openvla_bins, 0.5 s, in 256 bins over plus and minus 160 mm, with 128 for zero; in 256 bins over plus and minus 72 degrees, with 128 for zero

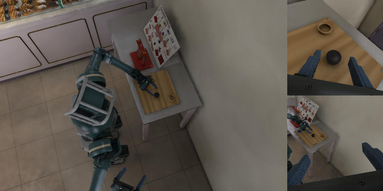R -48 394 1213, 51 -56 66, 84 16 -52, 110. L 81 -36 1889, 68 61 42, -52 79 -31, 58. Base. Camera 1819, 1 -36 -93

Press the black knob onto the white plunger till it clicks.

128 128 128 128 128 128 255 128 130 128 128 129 128 135 128 128 128
